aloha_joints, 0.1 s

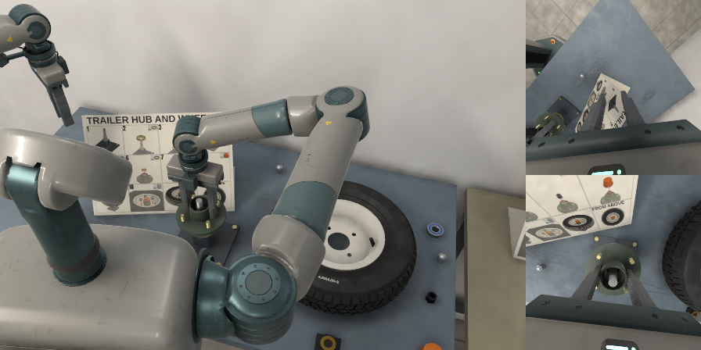R joints 96 23 -107 117 -91 75 -74, 497 -50 147, 0 0 -100, -22 -98 0, 58. L joints 112 46 -106 92 -75 90 -4, 638 317 322, -1 0 -100, 74 67 -1, 37. Torso joints 746. Base. Camera -266 -266 1086, 69 5 -72, 8 -100 1
[1.961, 0.809, -1.846, 1.612, -1.302, 1.576, -0.066, 0.29, 1.682, 0.397, -1.861, 2.036, -1.593, 1.305, -1.291, 0.45, 0.746, 0.000, 0.000, 0.000]

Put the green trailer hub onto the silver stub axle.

[1.960, 0.810, -1.846, 1.615, -1.303, 1.574, -0.065, 0.29, 1.677, 0.398, -1.862, 2.036, -1.599, 1.303, -1.290, 0.37, 0.748, 0.000, 0.000, 0.000]
